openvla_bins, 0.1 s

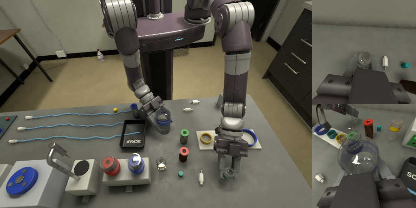R 39 91 639, 57 82 -2, -77 52 -38, 63. L 245 240 494, -8 100 2, -98 -8 16, 33. Base. Camera 596, -7 -66 -75

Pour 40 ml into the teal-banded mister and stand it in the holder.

127 126 126 128 128 128 144 128 125 125 128 129 129 0 128 128 128
